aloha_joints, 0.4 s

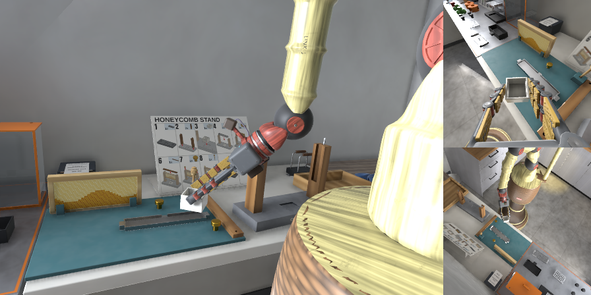R joints 31 13 49 112 110 44 8, 504 -73 1002, 60 39 -69, 55 -84 0, 53. Torso joints 387. Base. Camera 23 361 1272, 67 -70 -24, -71 -70 7
[0.539, 0.232, 0.857, 1.949, 1.929, 0.764, 0.135, 0.40, 0.387, 0.000, 0.000, 0.000]

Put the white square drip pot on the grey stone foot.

[0.768, 0.149, 0.924, 2.021, 2.023, 0.779, 0.062, 0.33, 0.387, 0.000, 0.000, 0.000]
